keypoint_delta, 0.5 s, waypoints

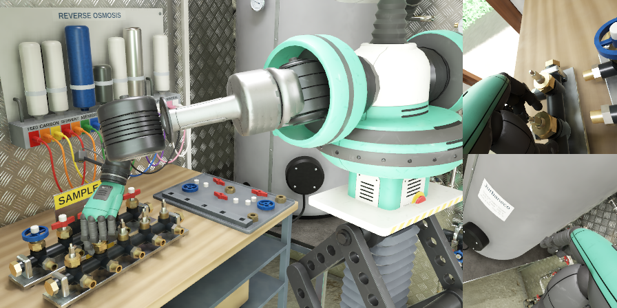R 449 111 1272, 0 100 -1, -13 1 99, 96, tips 15 -12 123, 21 106 124, 4 106 125, -13 107 122, -28 104 102. L -295 508 860, -1 100 0, 26 0 97, 30, tips 15 -16 124, 15 -77 126, 6 -44 74, -10 -41 66, -21 -39 60. Base. Camera 597, 0 32 95, 100 -1 0

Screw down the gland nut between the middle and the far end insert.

R500500500 L500500500490500498516500503t500500500i500500500m500500499r500500500l500500500 B500500500
